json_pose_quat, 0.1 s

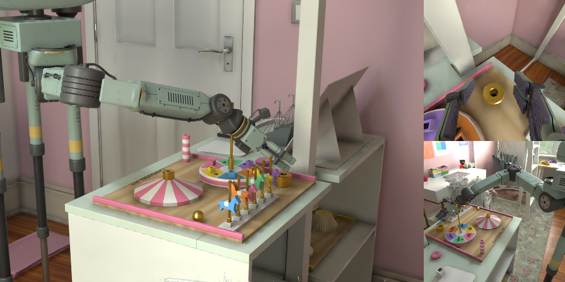R 767 367 850, 40 68 -62, 87 -50 0, 70. Base. Camera 1714 -915 1364, -66 70 -28, 72 69 1
{"arm": {"position": [0.767, 0.367, 0.850], "rotation": [0.219, -0.779, -0.449, -0.380], "gripper": 0.070}, "base": [0.000, 0.000, 0.000]}

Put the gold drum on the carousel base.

{"arm": {"position": [0.768, 0.368, 0.829]}}
